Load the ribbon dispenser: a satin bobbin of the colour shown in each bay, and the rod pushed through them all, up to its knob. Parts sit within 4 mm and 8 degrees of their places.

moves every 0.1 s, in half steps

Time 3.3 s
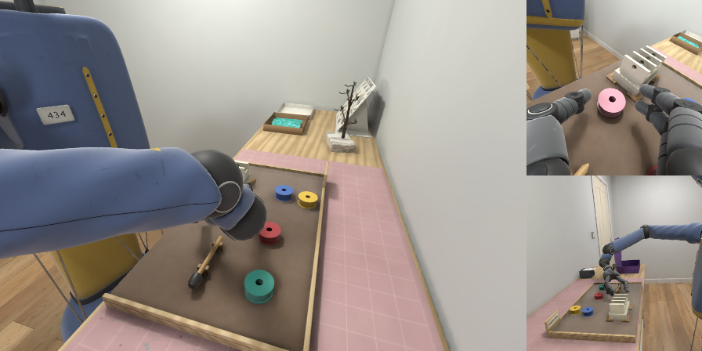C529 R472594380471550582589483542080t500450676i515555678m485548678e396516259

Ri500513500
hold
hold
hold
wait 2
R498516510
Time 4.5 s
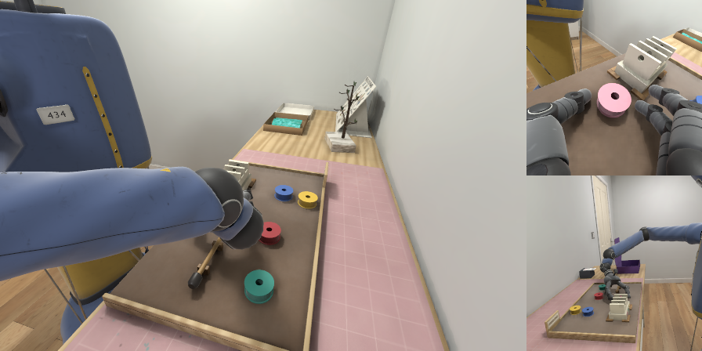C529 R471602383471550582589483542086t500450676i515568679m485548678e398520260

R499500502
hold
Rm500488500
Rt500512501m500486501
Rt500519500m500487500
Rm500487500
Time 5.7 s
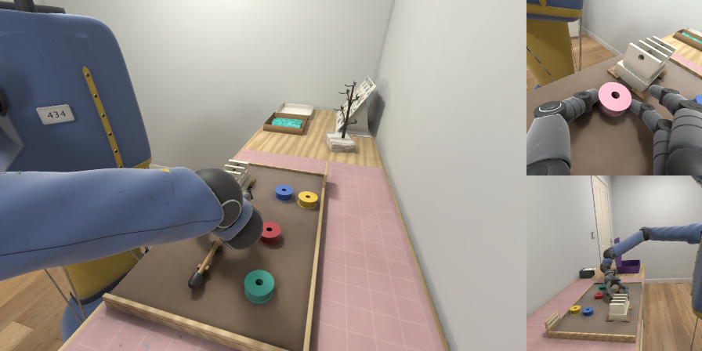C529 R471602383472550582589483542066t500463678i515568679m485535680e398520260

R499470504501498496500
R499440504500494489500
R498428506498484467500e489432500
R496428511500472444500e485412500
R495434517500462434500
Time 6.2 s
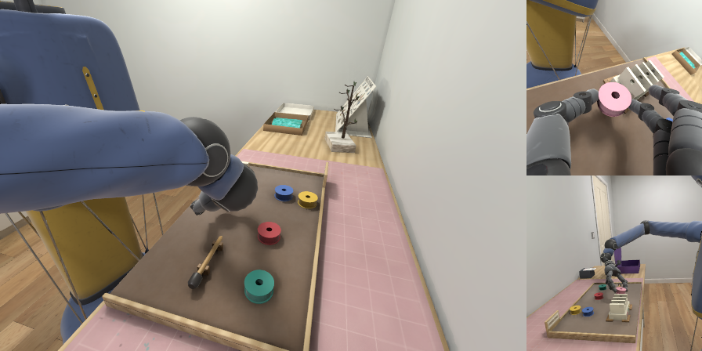C529 R471587384476558578572457554066t500463678i515568679m485535680e395507259

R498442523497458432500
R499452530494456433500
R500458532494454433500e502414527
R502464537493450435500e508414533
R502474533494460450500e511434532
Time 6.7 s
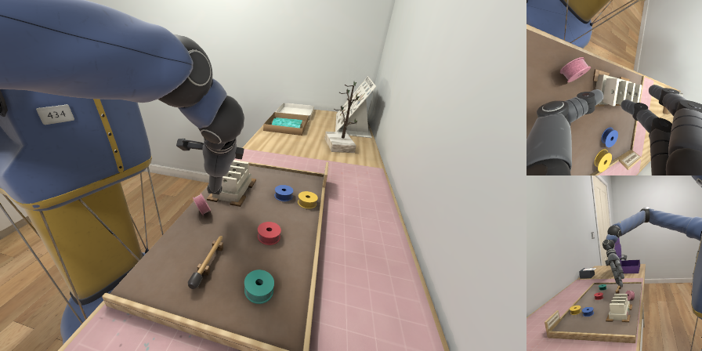C529 R471576392485574566505434575053t500470676i515568679m485523678e396482267

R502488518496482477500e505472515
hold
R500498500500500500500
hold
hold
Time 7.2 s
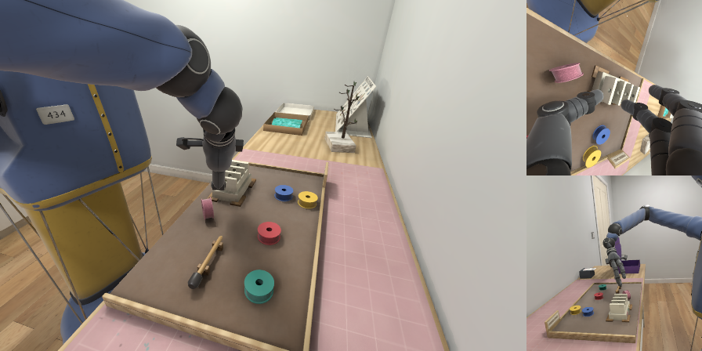C529 R471575392486575565498435576053t500470676i515568679m485523678e397478269

hold
Rt500480501m500512500
Rm500513501
Rt500483500m500514501
Rm500514500
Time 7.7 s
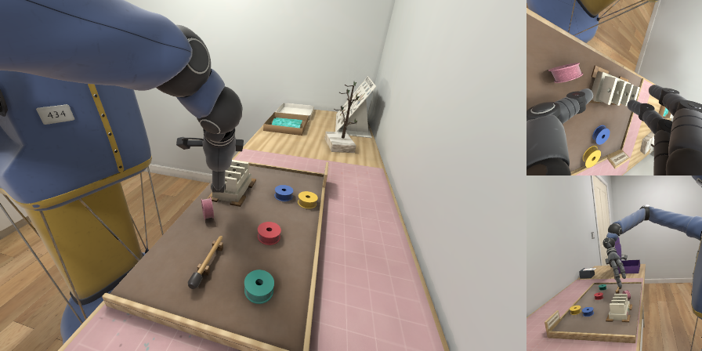C529 R471575393486575565498435576078t500451677i515568679m485536679e397478269

Rm500513499
Rm500511499
hold
hold
Rm500501500
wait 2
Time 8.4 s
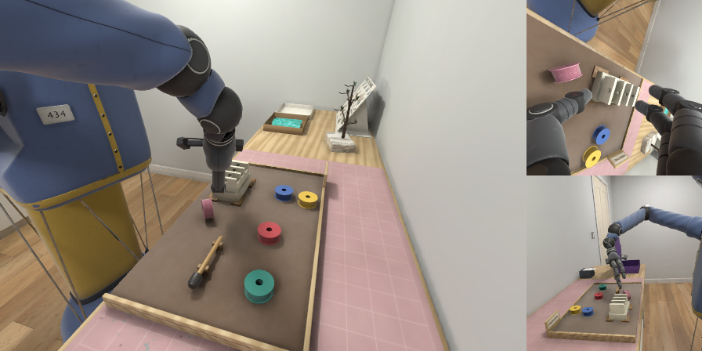C529 R471575393486575565498435576085t500450677i515568679m485548678e397478269

R482508485498498493500
R464516466494498483500
R454518463487494461500
R455518467478490440500e415466471
R457520472469486430500e420460479
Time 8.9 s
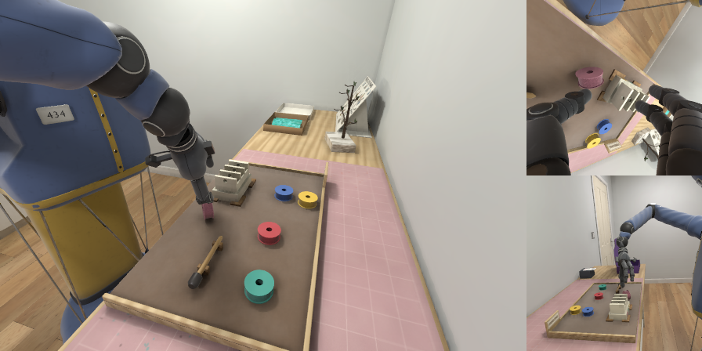C529 R462580383511583555472449581086t500450677i515568678m485548678e382474262

R461520474464486432500e433472484
R463526473464488443500e452490485
R468530472468490455500e469504486
R481530484482494476500e488516487
R493528495e503524493
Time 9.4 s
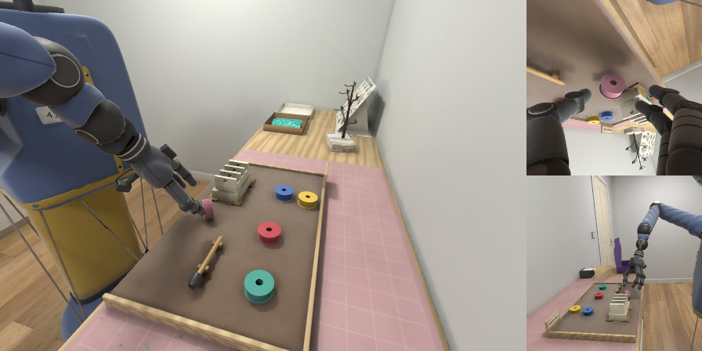C529 R455588377541583538450486585086t500450677i515568678m485549678e371471259

R499518502498502499500e504516495
Re499506497
hold
hold
R501498503
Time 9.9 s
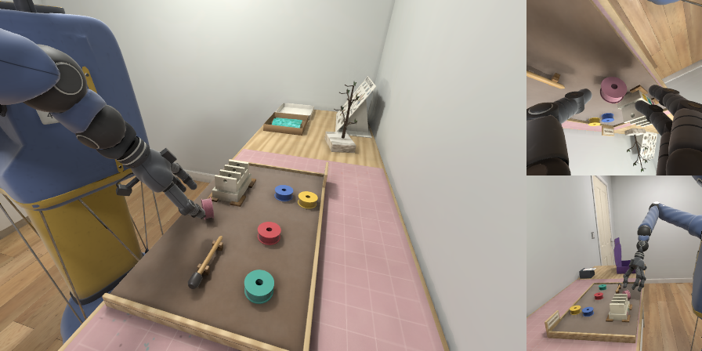C529 R455590376541583537451486586086t500450677i515568678m485549678e372473259

hold
hold
hold
R506512507
R513526511499500502500
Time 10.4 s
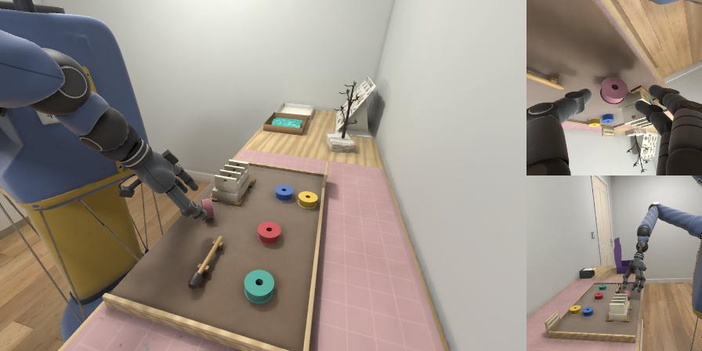C529 R456592377541584537451486586086t500450677i515568678m485549678e374474259

R516532515
R513530516499500502500
R511526515e529514507
R510520513499500502500e525510508
R505510509
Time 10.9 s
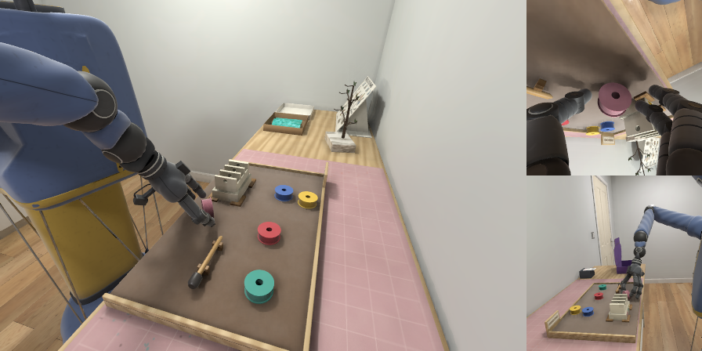C529 R460599380539585537451485586086t500450677i515568678m485549678e384478261

hold
hold
hold
hold
Rt500516500m500487501
hold
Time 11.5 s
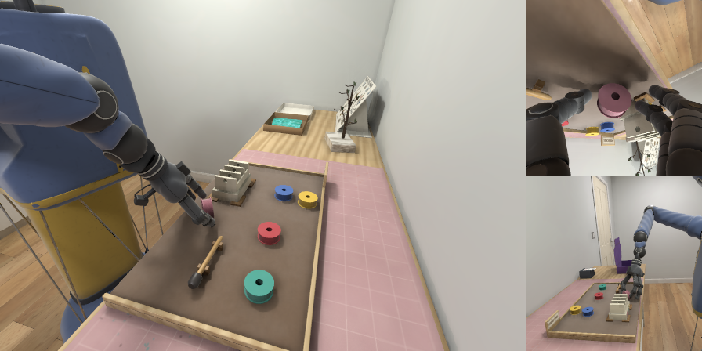C529 R460599380539585537451485586082t500453677i515568678m485547678e384478261

Rm500487501
Rm500486500
Rt500505500m500485499
Rt500507499m500485498
Rt500510498
Rt500513497
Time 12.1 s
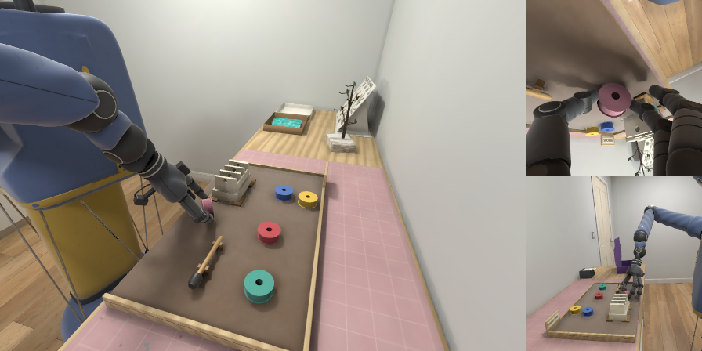C529 R460599380539585537451485586066t500463677i515568678m485536680e384478261

Rt500515496
Rt500517496
hold
hold
R500470504498498499500
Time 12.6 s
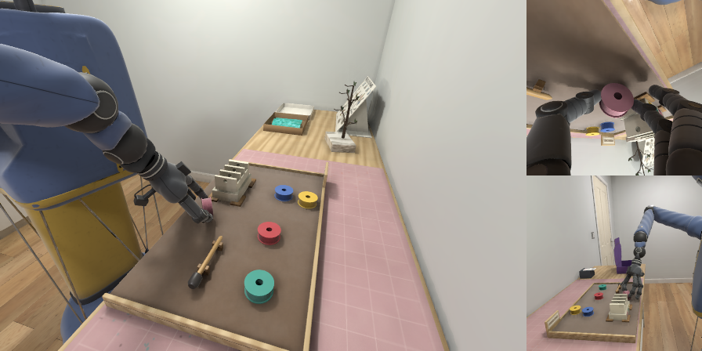C529 R460599380539585537451485586064t500468677i515568678m485540681e384478261

R501438509496494499500
R508414524490480498500e490426531
R518408541483464500500e512410552
R532416562479452498500e537414570
R538432579477444498500
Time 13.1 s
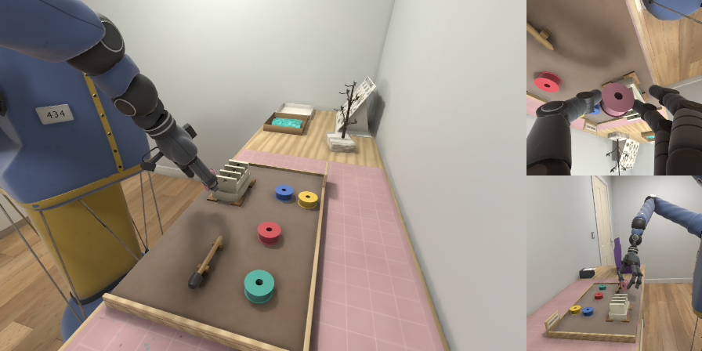C529 R464579388531588536431496572063t500468677i515568678m485540681e387458273

R540448589479442498500
R543458592481440499500e577452595
R544466597484440498500e577458599
R541474598488444497500e575468600
R536494589492454499500
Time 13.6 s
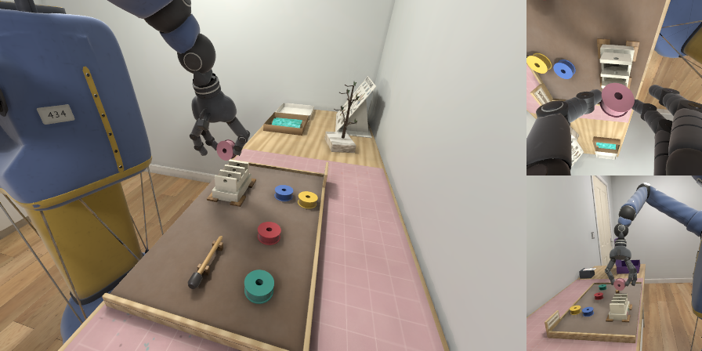C529 R475569413513594532403505523063t500468677i515568678m485540681e408444301

R531512574494466500500
R519526544496482499500
R506528517
R499518504
hold
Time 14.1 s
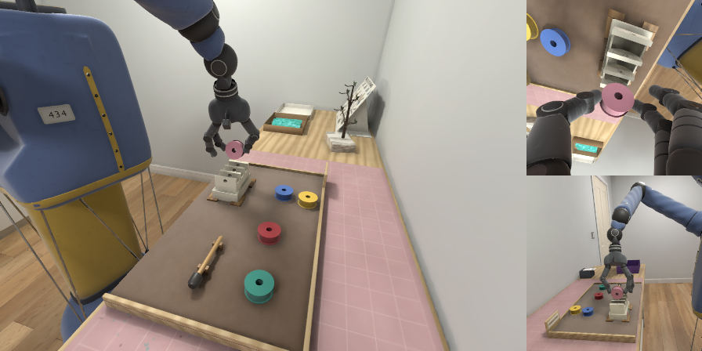C529 R479574423508595531400506507063t500468677i515568678m485540681e419446312

hold
hold
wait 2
R499498502
hold
hold
